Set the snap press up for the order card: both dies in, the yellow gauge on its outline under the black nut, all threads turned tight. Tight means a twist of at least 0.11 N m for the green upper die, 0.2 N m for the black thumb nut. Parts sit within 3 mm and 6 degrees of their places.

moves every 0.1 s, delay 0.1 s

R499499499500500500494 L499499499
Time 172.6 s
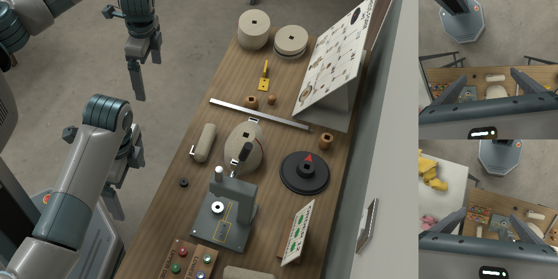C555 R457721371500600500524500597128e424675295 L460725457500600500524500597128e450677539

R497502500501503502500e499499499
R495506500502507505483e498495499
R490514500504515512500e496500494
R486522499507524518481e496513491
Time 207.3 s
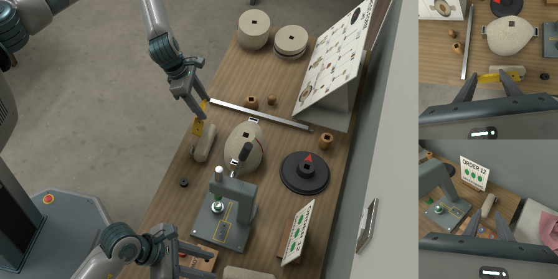C555 R503767342570571506508500400039e396744283 L498777474542591494485500401063e441691551

L484501421499506494500
L491502420497506489500e544513438
L498502418495507483500
L504503418494508479500
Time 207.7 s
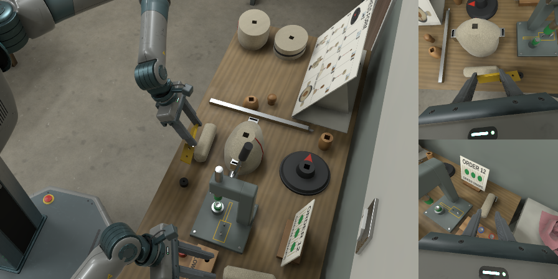C555 R503767342570571506508500400039e396744283 L491778446544589491479501402063e456693533

L509502417492508475500
L511501418491508474500
L512501421491508473500
L513502431492507477500
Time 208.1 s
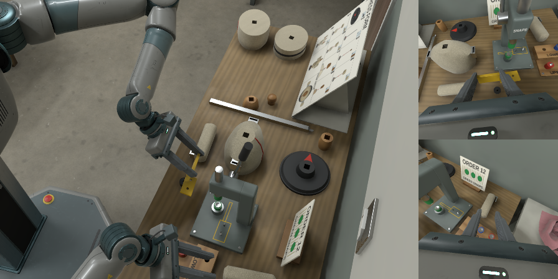C555 R503767342570571506508501400039e396745283 L494779419564575481471500404063e467703511

L518504449494505483500
L520505469
L516504486
hold
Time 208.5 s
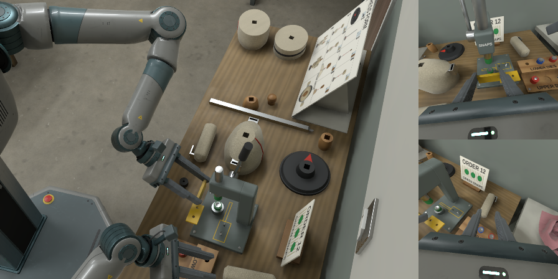C555 R503767342570571506508501400039e396745283 L499780400576558472465500406063e470713496

hold
hold
hold
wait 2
L499499502
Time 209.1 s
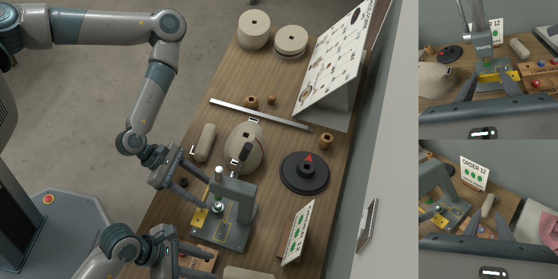C555 R503767342570571506508501400039e396745283 L501781399577558471465500406063e470714495

hold
hold
hold
L506501499e501497497
L514502497
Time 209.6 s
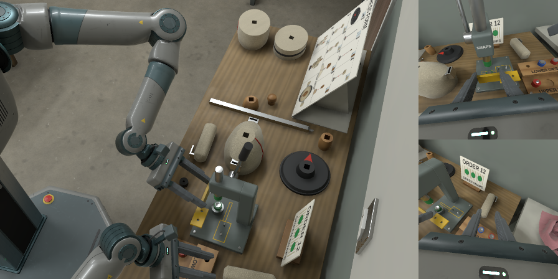C555 R503767342570571506508501400039e396745283 L501781399577558471465500406063e470714496

L522502494
L526500492
L529499490
L529499490
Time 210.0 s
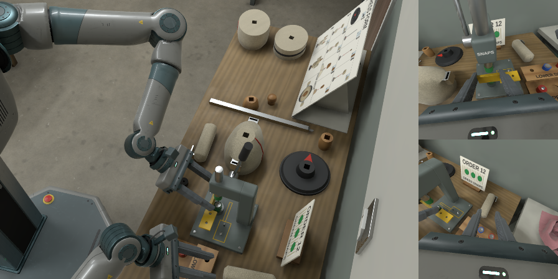C555 R503767342570571506508501400039e396745283 L508782397577558471465500406063e470712494

L524503491
L518507494
L511510496
L505512499
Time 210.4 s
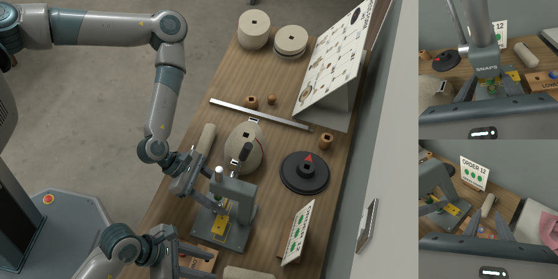C555 R503767342570571506508501400039e396745283 L516784394576558471465500406063e471712492

L501511500
L499510500
L498509500
L499508500
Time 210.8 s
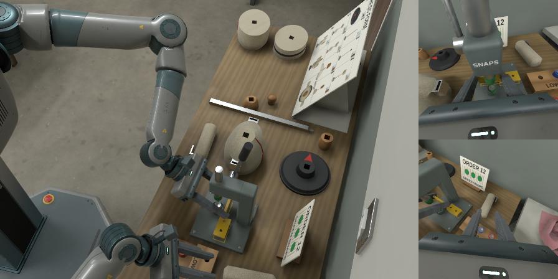C555 R503767342570571506508501400039e396745283 L517788394577558471465500406063e470715491

L499510501500499499500
L499512501
hold
L499505501500500500500
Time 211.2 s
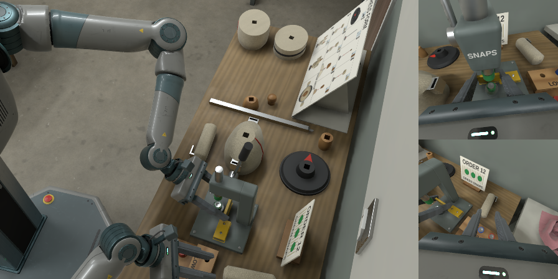C555 R503767342570571506508501400039e396745283 L517791393577557472465500406063e470717490

hold
hold
hold
L499499501500500500513
hold
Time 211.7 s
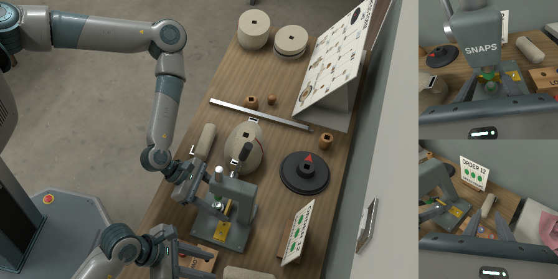C555 R503767342570571506508501400039e396745283 L517792394577557472465500406063e470718490

hold
hold
L495495502
L486489505
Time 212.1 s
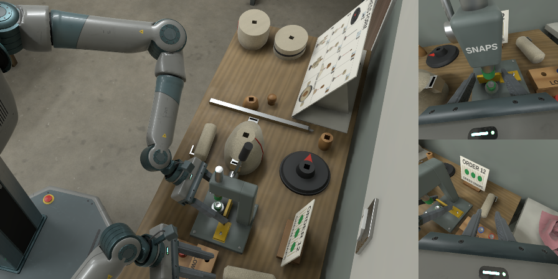C555 R503767342570571506508501400039e396745283 L517792394577557472465500406076e470718490

L476482509
L468477512e500490511
L460478518500501498479e499491516
L452485527499502496500
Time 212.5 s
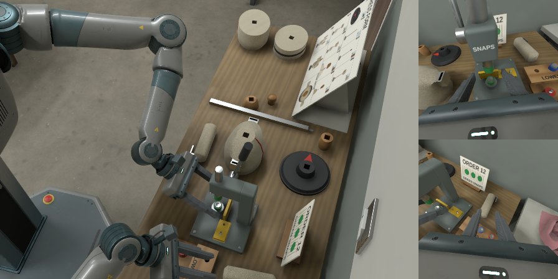C555 R503767342570571506508501400039e396745283 L510787396577557472465500406074e470716493

L445495536498501494488
L440504543497498493500
L439512546497493493500
L441519546498488494500
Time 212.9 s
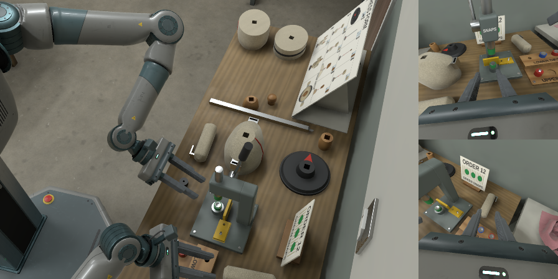C555 R503767342570571506508501400039e396745283 L492785408580552470465500406046e467719501

R499499500 L448522539499486495500
L459522530499487497500e484544490
L472516519500490498500e490531489
L484509510500494499500e495517492
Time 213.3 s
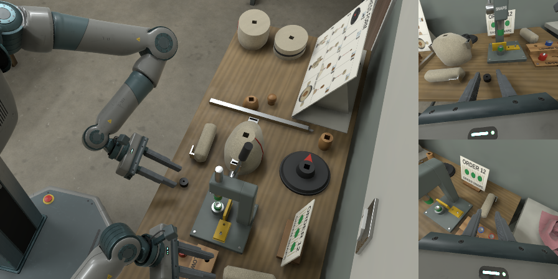C555 R503767342570571506508501400039e396745283 L477792420586547481478500402046e461735503

hold
hold
hold
hold
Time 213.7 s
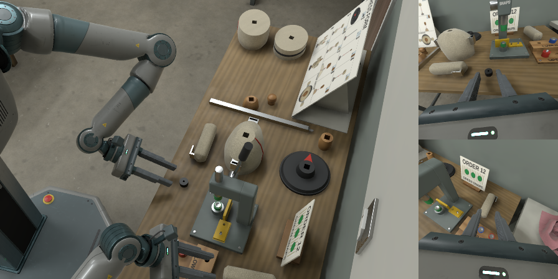C555 R503767342570571506508501400039e396745283 L474794422587547484482500402046e460739501

L507504499
L514508497
L520511497
L521511496
L520510497
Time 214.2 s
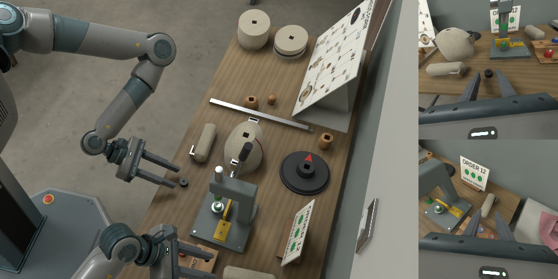C555 R503767342570571506508501400039e396745283 L478796421587547484482500402046e460739501

L518509497
L512506498
hold
hold
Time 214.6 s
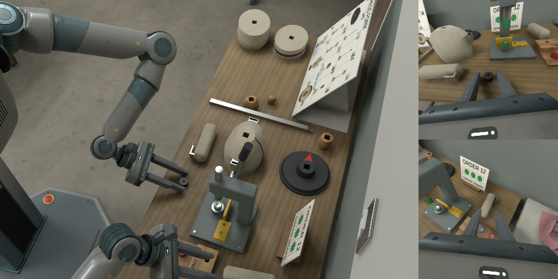C555 R503767342570571506508501400039e396745283 L484799420587547484482500402046e460738501

hold
L499499501500500500460
L499499501500500500460
L499499501500500500468
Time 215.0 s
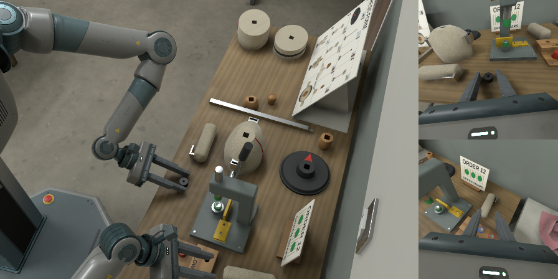C555 R503767342570571506508501400039e396745283 L484800420587547484482500402032e460738502

hold
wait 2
L501489497
L503480491500500499500
L510475473499500497500e511490475
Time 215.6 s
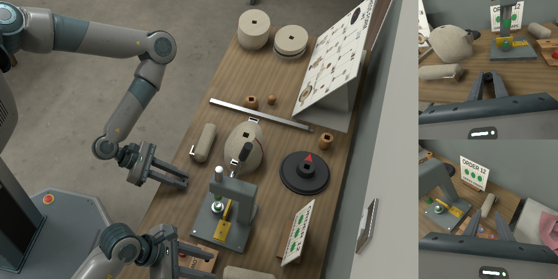C555 R503767342570571506508501400039e396745283 L484799420587547484482500402025e460737502

L516476455499499496500
L522480439499498496500
L524483431500497498500
L526487429500497500500
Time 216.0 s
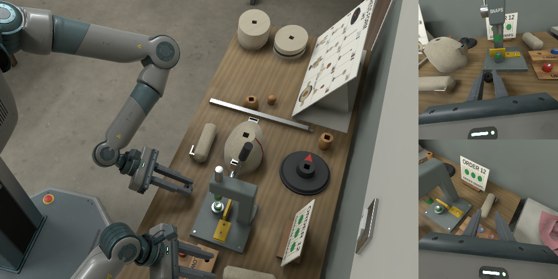C555 R503767342570571506508500400039e396745283 L488793411588544484482500402025e464735491

L529489431500496502500
L536491439500496503500
L543494449500495503500
L541499466e502490469
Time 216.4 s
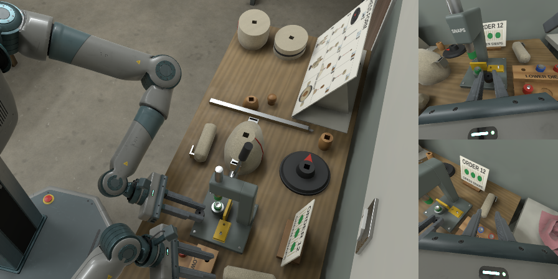C555 R503767342570571506508501400039e396745283 L499788385589545489487500401025e466735470

L534505481
L521506493
hold
hold
